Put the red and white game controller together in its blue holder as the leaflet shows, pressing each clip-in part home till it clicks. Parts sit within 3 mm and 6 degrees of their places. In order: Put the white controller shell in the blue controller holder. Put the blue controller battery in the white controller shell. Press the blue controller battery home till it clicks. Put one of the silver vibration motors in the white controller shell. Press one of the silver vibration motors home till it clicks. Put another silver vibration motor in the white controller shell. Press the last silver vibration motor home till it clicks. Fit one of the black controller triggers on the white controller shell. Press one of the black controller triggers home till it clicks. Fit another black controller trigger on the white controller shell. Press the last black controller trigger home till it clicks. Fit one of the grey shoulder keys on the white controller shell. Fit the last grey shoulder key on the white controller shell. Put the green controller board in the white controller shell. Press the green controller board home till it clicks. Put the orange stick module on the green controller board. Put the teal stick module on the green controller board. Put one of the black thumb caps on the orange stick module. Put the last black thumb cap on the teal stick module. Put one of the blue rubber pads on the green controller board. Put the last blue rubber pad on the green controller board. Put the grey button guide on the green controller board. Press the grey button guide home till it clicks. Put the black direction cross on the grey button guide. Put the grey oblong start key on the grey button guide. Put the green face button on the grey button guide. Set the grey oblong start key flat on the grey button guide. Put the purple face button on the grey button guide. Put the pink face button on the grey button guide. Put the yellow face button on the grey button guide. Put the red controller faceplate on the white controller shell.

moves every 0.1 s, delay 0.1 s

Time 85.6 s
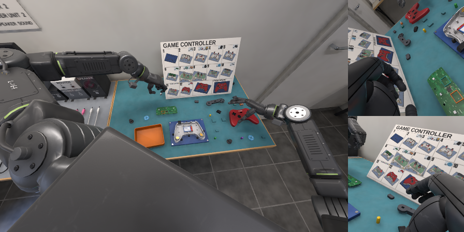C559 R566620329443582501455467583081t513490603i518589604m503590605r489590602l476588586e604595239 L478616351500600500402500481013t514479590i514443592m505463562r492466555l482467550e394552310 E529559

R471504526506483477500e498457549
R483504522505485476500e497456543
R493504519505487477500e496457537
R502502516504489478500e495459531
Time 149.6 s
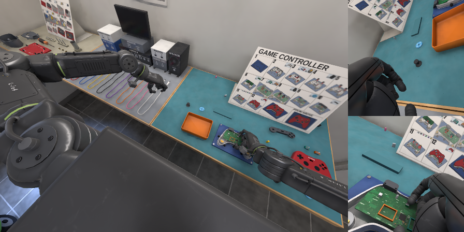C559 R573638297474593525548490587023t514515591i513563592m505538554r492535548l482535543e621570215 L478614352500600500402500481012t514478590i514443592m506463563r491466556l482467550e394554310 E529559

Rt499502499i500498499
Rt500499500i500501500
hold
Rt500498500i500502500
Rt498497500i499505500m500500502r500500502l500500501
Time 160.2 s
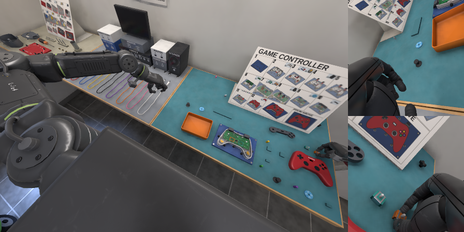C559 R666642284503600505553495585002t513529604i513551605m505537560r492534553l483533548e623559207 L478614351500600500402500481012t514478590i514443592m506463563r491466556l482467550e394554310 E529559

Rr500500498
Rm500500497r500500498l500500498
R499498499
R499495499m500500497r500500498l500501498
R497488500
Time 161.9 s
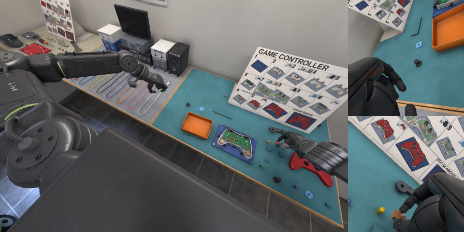C559 R609631292503600505551494586003t513529604i514551605m505538553r491535547l482536543e623559205 L478614352500600500402500481012t514478590i514443592m506463563r491466556l482467550e394554310 E529559

R417497511500499501500e498512554
R421497511e495513558
R428498509e490515559
R438501508500499500500e488516554
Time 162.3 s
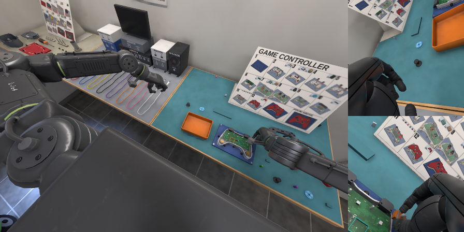C559 R583630296503600505550494586003t513529604i514551605m505538553r491535547l482536543e622563223 L478614351500600500402500481012t514478590i514443592m506463563r491466556l482467550e394554310 E529559

R449505506e486516547
R463508504500499500500e488511536
R478509502e491506524
R489508500500499501500e495501513
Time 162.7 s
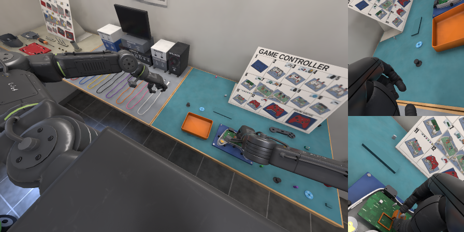C559 R569632298503600505549494587003t513529604i514551605m505538553r491535547l482536543e618567236 L478614351500600500402500481012t514478590i514443592m506463563r491466556l482467550e394554309 E529559

R496505499
hold
R501500499500500500500
hold
Rt502508498i500492497r500501500
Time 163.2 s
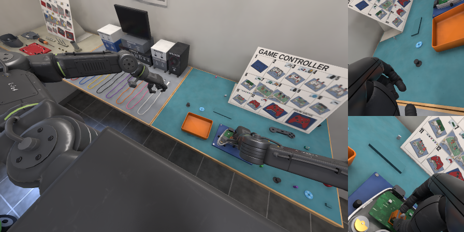C559 R568633298502600505549495587003t513529604i514551605m505538553r491535547l482536543e617567238 L478614351500600500402500481012t514478590i514443592m506463563r491466556l482467550e394554310 E529559

R500500499
hold
hold
R501500498500501500500
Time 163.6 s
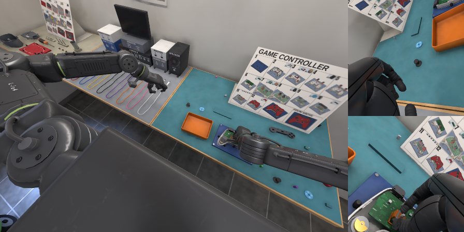C559 R568634298502600505549495587003t514528605i513550605m505538553r491536547l482536542e617567238 L478614351500600500402500481012t514478590i514443592m506463563r491466556l482467550e394554310 E529559

R501501497
R501502497
R501504498
R500505499
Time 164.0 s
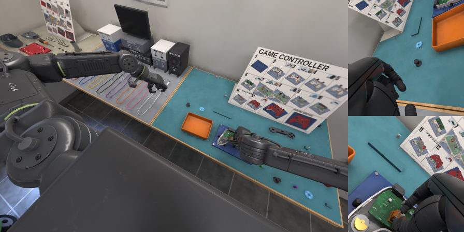C559 R568634298502600505550495587003t514528605i513550605m505538553r491536547l482536542e617568237 L478614351500600500402500481012t514478590i514443592m506463563r491466556l482467550e394554310 E529559

R500505499
R500505499
R500506499
R500507499
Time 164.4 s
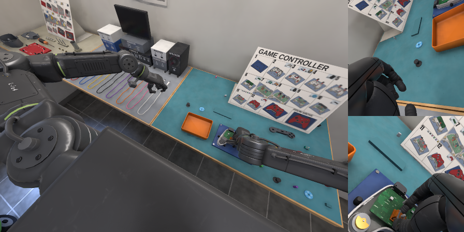C559 R568636298502600505550495587003t513528604i513550605m505538553r491536547l482536542e617569238 L478614352500600500402500481012t514478590i514443592m506463563r491466556l482467550e394554310 E529559

R500507499
R501500499
hold
hold
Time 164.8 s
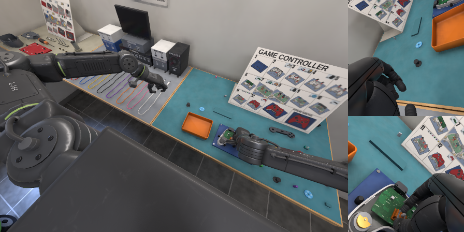C559 R568636298502600505550495587003t513529604i513551605m505538553r491536547l482536542e617569238 L478615352500600500402500481012t514478590i514443592m506463563r491466556l482467550e395554310 E529559

hold
R500500499
hold
Rt500505499i500495499
Rt500501500i500499500
R500499499t500499500i500501500
Rt500499500i500501500
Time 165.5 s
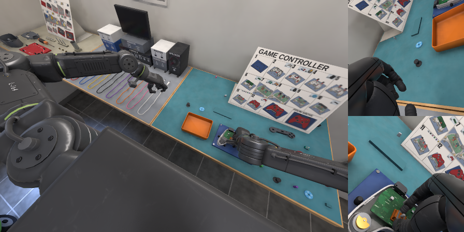C559 R568635298502600505550495587007t513526605i513553605m505538553r491536547l482536542e617569237 L478614351500600500402500481012t514478590i514443592m506463563r491466556l482467550e394554310 E529559

Rt500498500i500502500
Rt500498500i500502500
Rt501498500
Rt500497500m500499502r500499502l500499502
Ri500501500m500500504r500499503l500499503
Rl501498504
Rm500500503
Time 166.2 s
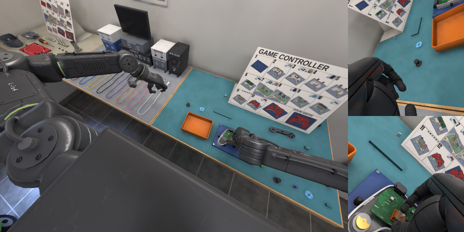C559 R568635298502600505550495587009t513524605i513555605m506537556r491535549l482534545e617569237 L478614351500600500402500481012t514478590i514443592m506463563r491466556l482467550e394554310 E529559

Rr500500502
R500498498t499498500m500500502l500500501
R500495498l500500501
R503490499m500500502r500500502l500500501
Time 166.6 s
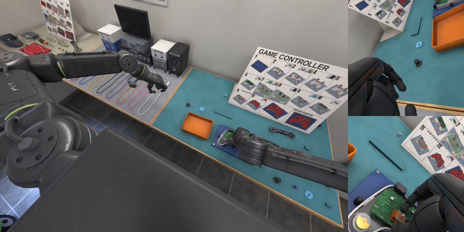C559 R568635298502600505550495587011t513523605i513555605m506537558r492535551l482533547e617569237 L478614351500600500402500481012t514478590i514443592m506463563r491466556l482467550e394554310 E529559

R510484498500501500500l500500501
R524482497t500501500m500500502l500500501
R543485495500502500500i499501500r500500502l500500501e514480463
R561490493500503500500m500500502l500500501e515480449
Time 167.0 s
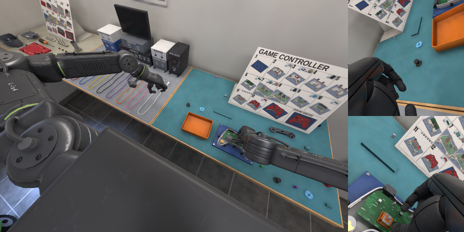C559 R574630297502600504551495586010t513523605i513555605m506537560r492535553l482533548e620564231 L478615351500600500402500481012t514478590i514443592m506463563r491466556l482467550e394554309 E529559

R575496491500504500500e512482443
R582499490500504500500r500499501e508485443
R584501490500504500500m500500501l501500501e504488449
R585501491501504500500e501490457
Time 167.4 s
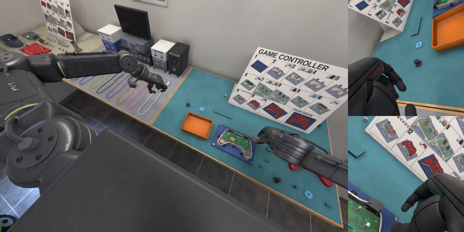C559 R600629295502600504554496584010t513523605i512556605m506537561r492534555l482533549e623559213 L478614351500600500402500481012t514478590i514443592m506463563r491466556l482467550e394554310 E529559

R586502491501504499500
R586502490501504499500
R585502490500505499500
R582502490500505499500
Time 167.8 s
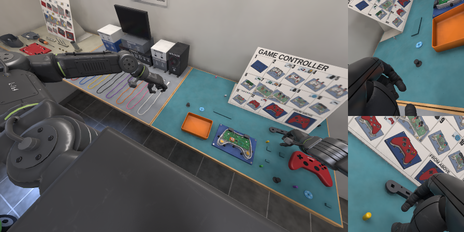C559 R628631292502600504558495581010t513523605i512556605m506537562r492534555l482533550e623557203 L478615352500600500402500481012t514478590i514443592m506463563r491466556l482467550e394554310 E529559

R576502492501504499500
R567503492501503499500e501498505
R555505494501503499500e501498509
R542507495
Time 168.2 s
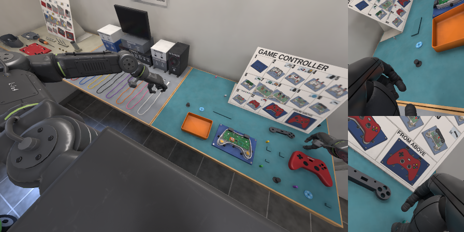C559 R651632290502600505561495579010t513523605i512556605m506537562r492534555l482533550e623556203 L478614352500600500402500481012t514478590i514443592m506463563r491466556l482467550e394554310 E529559

R527509497500502499500
R515508498
hold
hold
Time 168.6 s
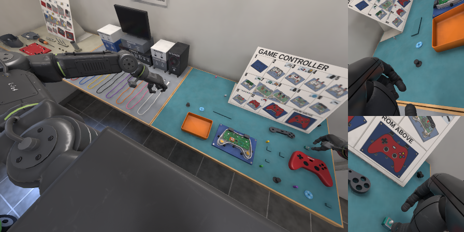C559 R658635289503600504562495578010t513523605i512556605m506537562r492534555l482533550e623557205 L478614351500600500402500481012t514478590i514443592m506463563r491466556l482467550e394554310 E529559

hold
hold
R498504500t500498500i500502500
R497509500
R497515499t500498500
